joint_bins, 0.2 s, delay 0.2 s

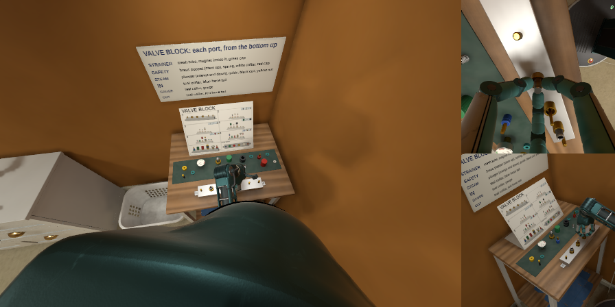R joints -28 -1 108 -32 -81 -132, 400 102 67, 0 -3 -100, -93 38 -1, 14, tips 0 -17 151, 13 7 152, -13 7 151. Torso joints 812. Base. Head 20 57. Camera 96 24 844, 51 18 -84, 34 -94 0

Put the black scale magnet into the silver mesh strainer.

127 130 138 129 117 122 32 128 128 128 128 128 128 128 128 128 128 128 128 128 128 128
